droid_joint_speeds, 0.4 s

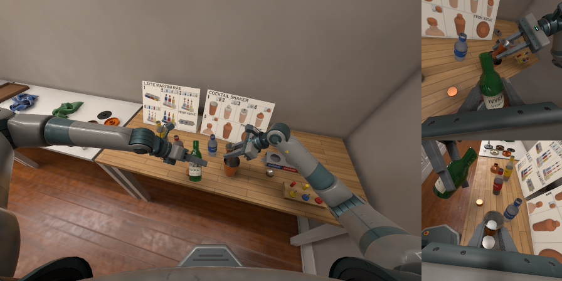R joints 29 33 -35 117 -118 77 -19, 561 -83 985, 23 62 -75, 93 -36 0, 32. L joints 84 47 -111 128 61 -30 -117, 488 49 1017, 15 -67 -73, -51 -69 52, 53. Torso joints 847. Base. Head 0 49. Camera 134 0 1569, 66 0 -75, 0 -100 0

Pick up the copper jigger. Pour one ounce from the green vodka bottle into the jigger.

[-0.16, 0.10, 0.11, 0.08, -0.15, -0.08, 0.18, 0.87, -0.50, 0.31, 0.29, -0.06, -1.08, -0.18, 0.36, 0.68, 0.000, 0.000, 0.000, 0.000, 0.00, 0.00]
